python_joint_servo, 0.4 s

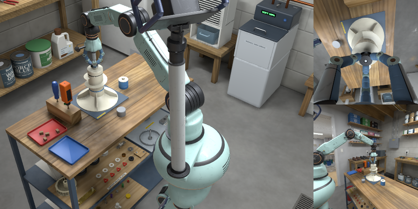R joints 24 43 67 3 66 30, 567 -253 1022, 0 0 -100, 57 -82 0, 25, tips 0 -20 145, 18 10 146, -17 10 145. Torso joints 311. Base. Camera -331 1098 2045, 29 -72 -63, -92 -40 3
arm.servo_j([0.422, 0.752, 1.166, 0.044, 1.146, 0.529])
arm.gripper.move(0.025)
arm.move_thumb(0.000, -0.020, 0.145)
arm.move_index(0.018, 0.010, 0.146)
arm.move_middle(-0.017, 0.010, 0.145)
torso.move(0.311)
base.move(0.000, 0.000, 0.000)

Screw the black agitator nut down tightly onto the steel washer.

arm.servo_j([0.419, 0.745, 1.177, 0.038, 1.135, 1.370])
arm.gripper.move(0.010)
arm.move_thumb(0.000, 0.001, 0.134)
arm.move_index(-0.009, -0.005, 0.128)
arm.move_middle(0.007, -0.005, 0.128)
